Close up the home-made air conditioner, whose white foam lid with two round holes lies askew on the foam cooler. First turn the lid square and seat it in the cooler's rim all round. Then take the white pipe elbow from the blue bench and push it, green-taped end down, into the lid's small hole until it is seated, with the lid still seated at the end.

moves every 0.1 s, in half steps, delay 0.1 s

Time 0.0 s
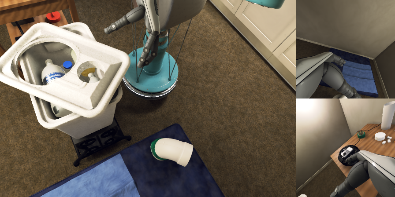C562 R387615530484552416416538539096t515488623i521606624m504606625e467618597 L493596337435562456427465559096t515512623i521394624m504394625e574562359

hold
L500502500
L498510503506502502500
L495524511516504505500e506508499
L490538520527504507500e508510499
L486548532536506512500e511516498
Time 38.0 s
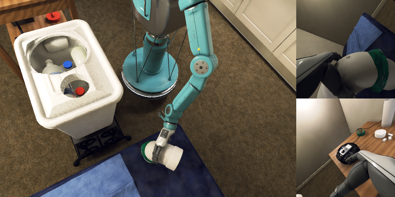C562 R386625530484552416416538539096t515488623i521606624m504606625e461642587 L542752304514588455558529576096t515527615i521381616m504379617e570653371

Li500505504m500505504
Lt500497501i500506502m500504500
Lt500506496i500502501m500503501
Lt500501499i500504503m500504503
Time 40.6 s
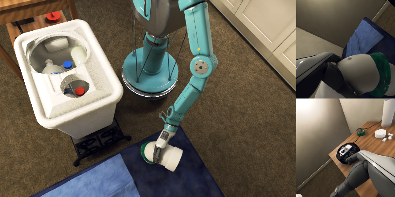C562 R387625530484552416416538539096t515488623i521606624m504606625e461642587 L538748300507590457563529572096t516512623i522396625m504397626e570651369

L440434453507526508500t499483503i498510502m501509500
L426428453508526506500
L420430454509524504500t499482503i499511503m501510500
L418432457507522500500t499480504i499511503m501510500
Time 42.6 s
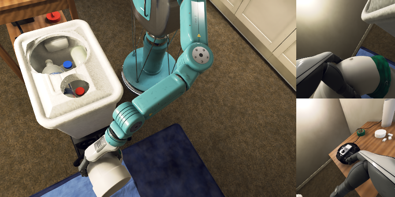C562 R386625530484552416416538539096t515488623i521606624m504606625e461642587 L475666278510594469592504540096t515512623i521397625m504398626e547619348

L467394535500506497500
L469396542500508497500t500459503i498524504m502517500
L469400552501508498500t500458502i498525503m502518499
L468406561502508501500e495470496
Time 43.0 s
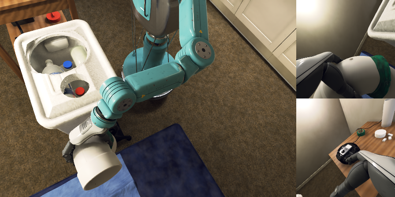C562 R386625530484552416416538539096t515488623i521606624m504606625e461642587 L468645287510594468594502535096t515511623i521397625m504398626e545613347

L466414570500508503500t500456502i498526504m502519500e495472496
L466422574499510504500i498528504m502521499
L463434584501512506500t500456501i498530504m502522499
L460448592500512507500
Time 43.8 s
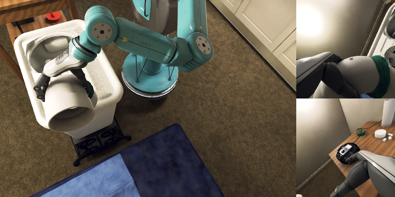C562 R386625530484552416416538539096t515488623i521606624m504606625e461642587 L451625323497594467597510520096t515510623i522397625m504397626e541610347

L466528587498512503500e486512502
L472534571496508502500e489512502
L480536555494506501500
L487530538496504499500
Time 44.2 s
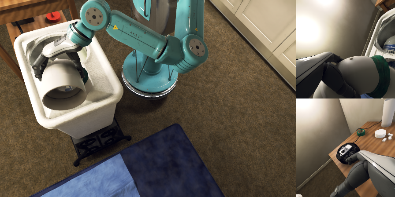C562 R386625530484552416416538539096t515488623i521606624m504606625e461642587 L444631338494593464598512514096t515510623i522397625m504397626e539613347

L494516518
hold
hold
L502498501502502501500
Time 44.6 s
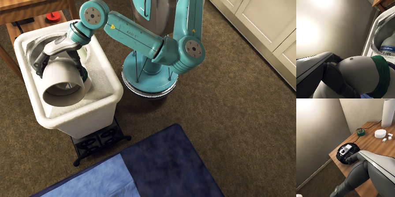C562 R386625530484552416416538539096t515488623i521606624m504606625e461642587 L444634340494593464598512513096t515510623i522397625m504397626e538614347

L503498502505504504500
L506496502510506507500
L507496500510506510500
L506496502508504509500i497533504m502524499
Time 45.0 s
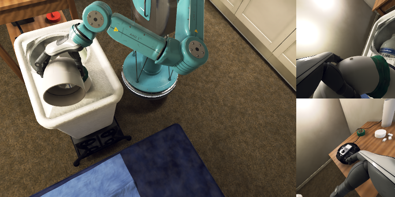C562 R386625530484552416416538539096t515488623i521606624m504606625e461642587 L444634341488594469598516510096t515510623i522397625m504397626e542614347

L504498501506504505500
L502496501505502504500
L500498500
hold
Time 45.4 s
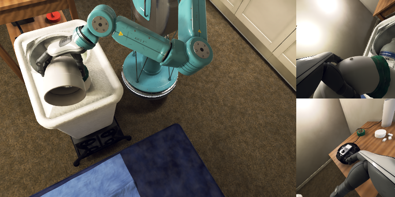C562 R386625530484552416416538539096t515488623i521606624m504606625e461642587 L445634341485595472598518509096t515510623i522397625m504397626e544614347

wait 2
L500500500498500499500
L499506502
L499510502
L492508501
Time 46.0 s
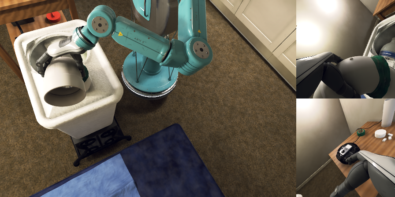C562 R386625530484552416416538539096t515488623i521606624m504606625e461642587 L444635341486595472598518509096t515510623i522397625m504397626e544614347

L483502500
L477498498
L480498497
L488498499499500502500
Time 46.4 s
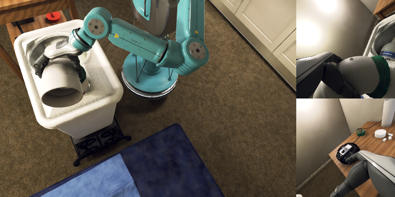C562 R386625530484552416416538539096t515488623i521606624m504606625e461642587 L441636340486595472598518509096t515510623i522397625m504397626e540615348

L496498502498500506500
L505500504497500510500
L512502504496500512500
L515504503496500512500t503450500i496531503
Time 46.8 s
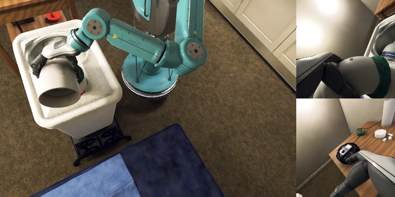C562 R386625530484552416416538539096t515488623i521606624m504606625e461642587 L441636341482594470597522509096t514511623i522398625m504398626e543616348

L514504505496500512500
L514504505498500513500
L514506505498500513500
L512508504496500512500
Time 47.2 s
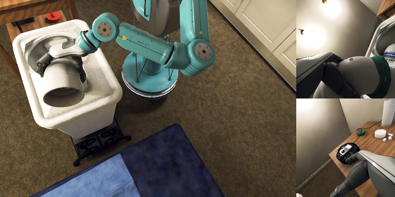C562 R387625530484552416416538539096t515488623i521606624m504606625e461642587 L443637341474591468595530508096t514511623i521398625m504398626e550616348

L511508505496500509500
L508508506498500506500t504450500
L506510505500496503500
L508512506500484500500
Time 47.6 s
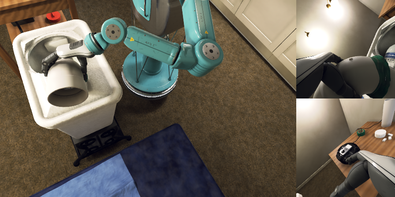C562 R387625530484552416416538539096t515488623i521606624m504606625e461642587 L445638342469589466593535507096t514511623i521398625m504398626e554616348

L513512509500470500500
L515510513497462500500
L513508512497462500500
L508506509500476500500
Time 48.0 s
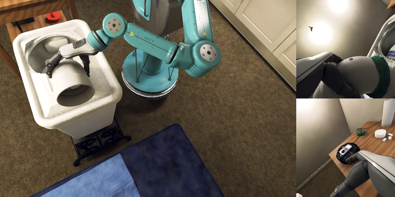C562 R386625530484552416416538539096t515488623i521606624m504606625e461642587 L448640344476588460590536526096t515510623i520398625m504398626e550620348

L505504504
L503502500501496498500
hold
R500500500
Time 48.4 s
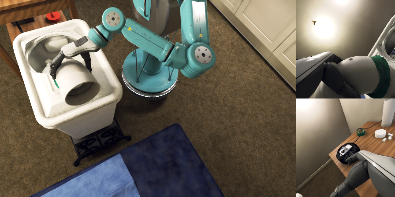C562 R387625530484552416416538539096t515488623i521606624m504606625e461642587 L449640344479588458587536532096t515510623i520397625m504398626e549620348

L500504500500508497500
L498508496500522497500
L495512494501534498500
L493514492500540500500
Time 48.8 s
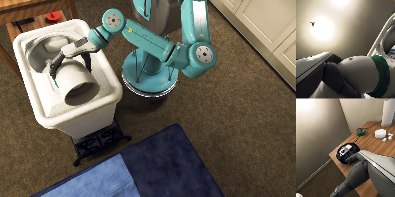C562 R387625530484552416416538539096t515488623i521606624m504606625e461642587 L449641344476589461591535524096t517510623i520397625m503398626e553618348

L492514494500540500500t499452500m504524499
L491514496501540498500
L489514495500540497500t498452500
L489514495500540497500
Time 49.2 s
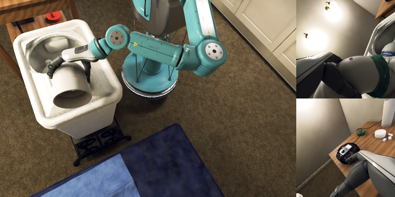C562 R387625530484552416416538539096t515488623i521606624m504606625e461642587 L446644343466589469594535497096t517510623i520397625m503398626e557616348

L492512497500522500500e498490499
L502512501500492500500t497452500
L511514505500472500500
L512516507500462500500
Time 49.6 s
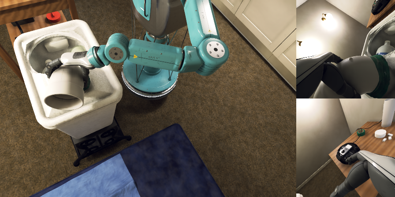C562 R387625530484552416416538539096t515488623i521606624m504606625e461642587 L446646343464589471593535491096t514509623i520397625m504397626e557615348

L512516507500460500500
L511514508500460500500
L510512510500460500500
L509512512500458500500
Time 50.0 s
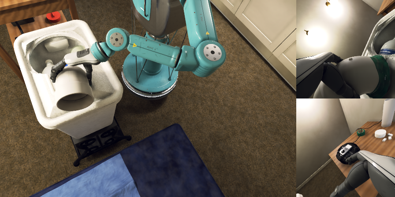C562 R387625530484552416416538539096t515488623i521606624m504606625e461642587 L448649344472589463592536516096t513509623i520397625m504397626e554620349

L505512506497476500500
L498512499498506499500
L494510495500528497500
L490510493500538497500
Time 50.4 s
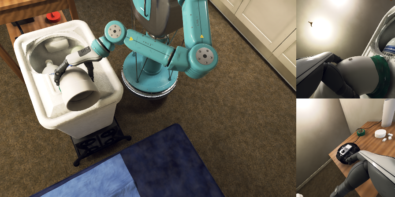C562 R387625530484552416416538539096t515488623i521606624m504606625e461642587 L449652344474589461591535520096t514510623i520397625m504397626e554621349

L490508493501540498500
L490506493501540498500
L489502495500538500500
L488500496498538499500
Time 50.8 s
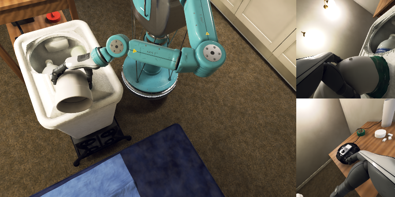C562 R387625530484552416416538539096t515488623i521606624m504606625e461642587 L447653343467589469594534498096t515510623i520397625m504397626e557617349

L490498497498530499500
L494500501499516502500
L499500502
hold
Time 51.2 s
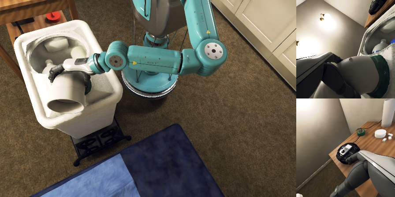C562 R387625530484552416416538539096t515488623i521606624m504606625e461642587 L445653342462589475592535484096t515510623i519397625m504397626e557616348

hold
L499502504t499476503i499515503m502513500
Lt501500500i500501500m500501500
Lt500501500i500499500m500499500
L500504503t500501500i500499500m500499500
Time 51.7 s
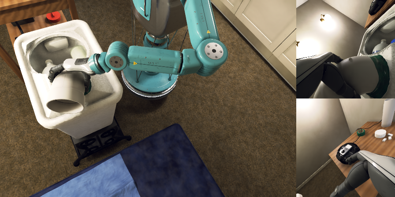C562 R387625530484552416416538539096t515488623i521606624m504606625e461642587 L445653342462589475592535483096t514512623i519396624m504396626e557616348

Lt501501500i500499500m500498500
Lt501501500i500498499m501497499
Lt501507497i501493496m501491495
Lt501510495i502488493m500490494
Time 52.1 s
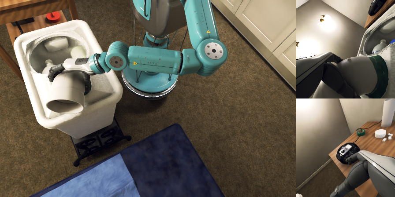C562 R387625530484552416416538539096t515488623i521606624m504606625e461642587 L445653343462589475592535483096t515518621i520392623m504389623e557616348

Lt501509494i502487492m500494496
Lt500501498i502492494m500499499
Lt500497501i501501499m500501501
Li500504502
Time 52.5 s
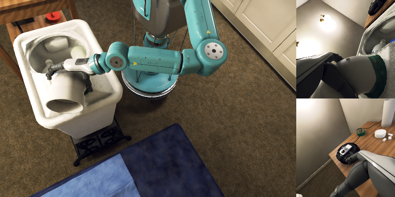C562 R387625530484552416416538539096t515488623i521606624m504606625e461642587 L445653342462589475592535483096t515521619i522383617m504386621e557616348

Lt500498500
hold
L503490502t500502499i500499499m500498498
L510474507i500498499
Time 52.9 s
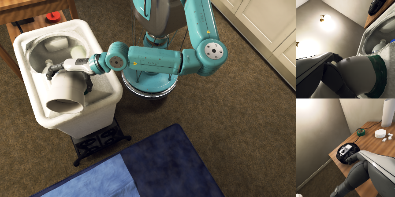C562 R386625530484552416416538539096t515488623i521606624m504606625e461642587 L445652343462589474592535483096t515520619i521387620m504386621e557616348

L516454512t499504498i500496498m500496498
L523438517i500497498m500497498
L527424517t499504497i500496497m500496497
L529418519501500498500
